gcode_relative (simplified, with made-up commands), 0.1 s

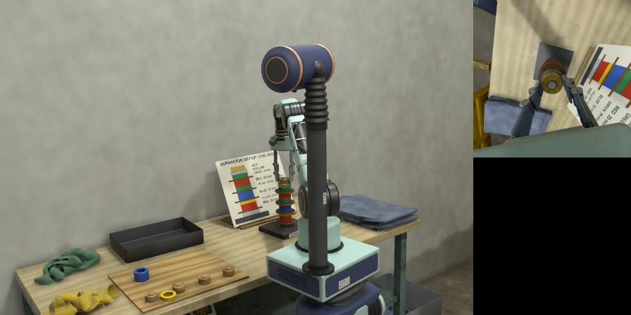R 537 -377 1107, -1 0 -100, 89 46 -1, 47. Base. Camera -942 1148 1674, 74 -63 -22, -66 -75 -5

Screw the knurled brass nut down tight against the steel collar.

G91 G1 X0.0 Y0.0 Z0.0 A0.0 B0.1 C-7.3 S37.7
